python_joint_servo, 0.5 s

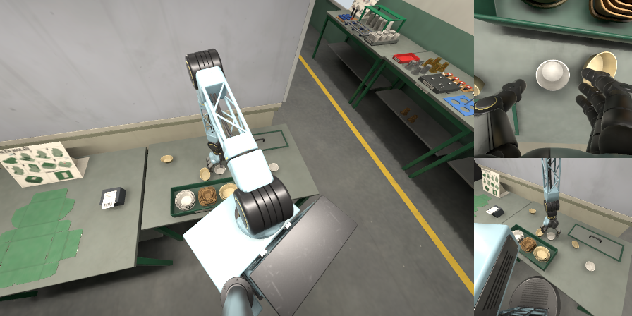R joints 18 68 -1 113 -44 -3 -38, 546 -159 93, 1 2 -100, 45 89 2, 102, tips 0 -64 176, 30 61 178, 0 61 178, -30 61 178. Torso joints 867. Base. Camera -9 157 1184, 40 -35 -85, -66 -75 0
arm.servo_j([0.318, 1.192, -0.012, 1.978, -0.761, -0.050, -0.667])
arm.gripper.move(0.102)
arm.move_thumb(0.000, -0.064, 0.176)
arm.move_index(0.030, 0.061, 0.178)
arm.move_middle(0.000, 0.061, 0.178)
arm.move_ring(-0.030, 0.061, 0.178)
torso.move(0.867)
base.move(0.000, 0.000, 0.000)

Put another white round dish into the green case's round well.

arm.servo_j([0.282, 1.286, -0.040, 1.911, -0.743, -0.079, -0.658])
arm.gripper.move(0.087)
arm.move_thumb(0.000, -0.057, 0.175)
arm.move_index(0.030, 0.051, 0.178)
arm.move_middle(0.000, 0.052, 0.178)
arm.move_ring(-0.030, 0.051, 0.178)
